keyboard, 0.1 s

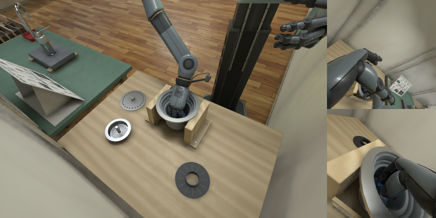R 33 599 420, -1 100 -4, -46 -4 -89, 6, tips 13 31 123, 24 52 123, 6 55 124, -14 58 122. L 281 193 412, -92 8 38, 35 -26 90, 96, tips 17 13 122, 29 -106 124, 6 -107 125, -18 -107 121. Camera 1434, -6 80 60, 100 7 0

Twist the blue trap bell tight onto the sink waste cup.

R> a1 s1 e4 x6 thumb 1 0 0 index 0 1 0
